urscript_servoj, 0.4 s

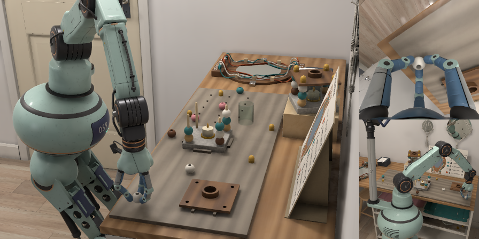R joints 49 46 86 9 43 -85, 350 -436 832, 0 0 -100, 87 49 0, 23, tips 0 -20 145, 17 10 145, -16 10 145. Torso joints 268. Base. Camera 832 -1617 1640, -26 87 -42, 96 27 -3
servoj([0.8559, 0.8084, 1.5056, 0.1623, 0.7423, -1.4882])
rq_move(214)
set_thumb([0.000, -0.020, 0.145])
set_index([0.017, 0.010, 0.145])
set_middle([-0.016, 0.010, 0.145])
set_torso([0.268])
set_base([0.000, 0.000, 0.0000])

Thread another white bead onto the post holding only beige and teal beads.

servoj([0.7447, 0.6105, 1.7369, 0.1540, 0.6988, -1.3751])
rq_move(241)
set_thumb([0.000, -0.009, 0.140])
set_index([0.004, 0.003, 0.139])
set_middle([-0.004, 0.002, 0.139])
